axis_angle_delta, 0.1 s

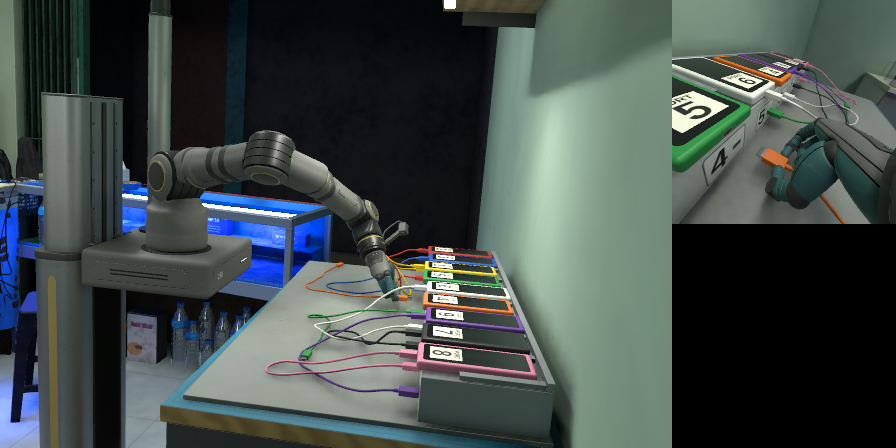R 549 20 878, 50 -1 -86, -3 -100 0, 5, tips 15 26 91, 15 50 92, 6 37 55. Base. Camera 612 -1247 1250, -16 97 -17, 98 17 6

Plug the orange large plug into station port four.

position: 0.4 0.0 0.0; rotation: -0.03 0.01 1.00 0.7; gripper: 0.0; thumb: 0.0 0.4 -0.1; index: 0.1 -0.4 -0.2; middle: 0.0 0.0 0.0
